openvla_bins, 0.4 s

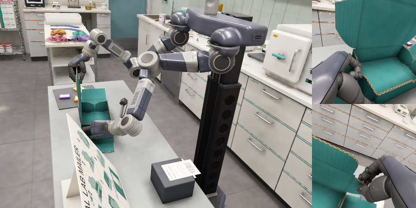R -380 -111 1237, 3 97 25, -97 9 -21, 0, tips 16 37 124, 24 49 125, 6 49 124, -10 42 57, -22 41 52. L -250 107 1133, -22 23 95, 98 6 21, 85, tips 15 12 122, 21 -42 64, -3 -134 118, -10 -38 59, -24 -74 109. Base. Camera 1519, 7 -89 -46

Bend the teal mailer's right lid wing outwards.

122 129 126 129 79 101 0 128 128 128 128 128 128 128 128 128 128 128 128 128 128 128 128 128 128 128 128 128 187 128 128 128 128 128 128 128 128 128 128 128 128 128 128 128 128 128 128
